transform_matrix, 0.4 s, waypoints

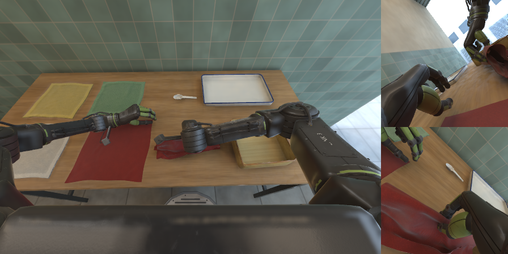R 381 13 47, 2 0 -100, 100 6 2, 0, tips 13 35 125, 25 48 125, 6 52 126, -10 43 56, -22 42 51. L 478 184 48, 23 -74 -63, -20 60 -77, 20, tips 15 -29 124, 24 -64 125, 6 -64 125, -10 -40 66, -21 -39 59. Base. Head 0 57. Camera 93 2 585, 54 0 -84, 0 -100 0
right matrix: -0.063 0.998 0.019 0.381 0.998 0.063 -0.001 0.013 -0.002 0.019 -1.000 0.047; gripper: 0.000; thumb: 0.013 0.035 0.125; index: 0.025 0.048 0.125; middle: 0.006 0.052 0.126; ring: -0.010 0.043 0.056; little: -0.022 0.042 0.051
left matrix: -0.952 -0.204 0.228 0.478 -0.306 0.601 -0.738 0.184 0.013 -0.772 -0.635 0.048; gripper: 0.020; thumb: 0.015 -0.029 0.124; index: 0.024 -0.064 0.125; middle: 0.006 -0.064 0.125; ring: -0.010 -0.040 0.066; little: -0.021 -0.039 0.059
base: 0.000 0.000 0.000
head: -0.002 0.999

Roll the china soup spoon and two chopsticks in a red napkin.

right matrix: -0.063 0.998 0.018 0.381 0.998 0.064 -0.001 0.013 -0.003 0.018 -1.000 0.047; thumb: 0.016 0.050 0.121; index: 0.022 0.042 0.123; middle: 0.006 0.047 0.123; little: -0.021 0.041 0.052
left matrix: -0.951 -0.205 0.229 0.479 -0.307 0.602 -0.737 0.185 0.013 -0.772 -0.636 0.049; thumb: 0.015 -0.028 0.125; index: 0.024 -0.065 0.125
